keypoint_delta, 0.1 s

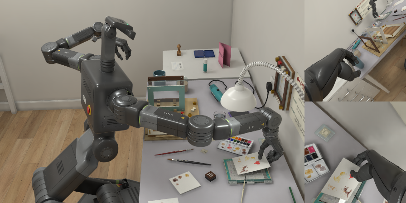R 425 1070 1216, -46 89 -1, 89 46 1, 15, tips 15 34 123, 23 65 125, 6 62 125, -10 41 61, -22 40 55. L -213 900 1953, 28 96 -10, -90 29 33, 22, tips 15 -28 124, 24 -65 125, 6 -65 125, -10 -41 66, -21 -39 60. Base. Camera 1117, -3 53 85, 100 5 0

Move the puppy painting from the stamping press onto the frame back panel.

R507502500490491500478490500t500501501i500496500m500496501r500499505l501499504 L500500500496501502504499499t500500500i500500500m500500500r500500500l499500500
